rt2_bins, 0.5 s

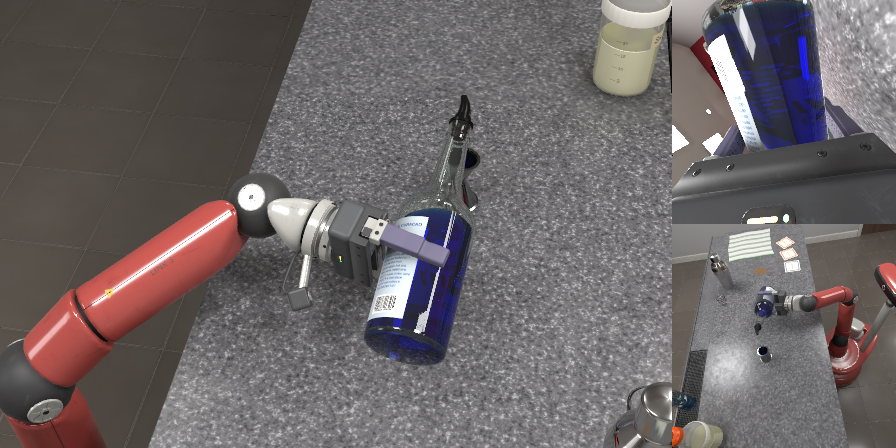R 398 -309 1148, 50 -86 -9, 26 25 -93, 91. Camera -195 -970 2028, 42 61 -67, 82 -57 0

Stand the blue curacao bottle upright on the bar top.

0 142 138 145 170 71 124 67
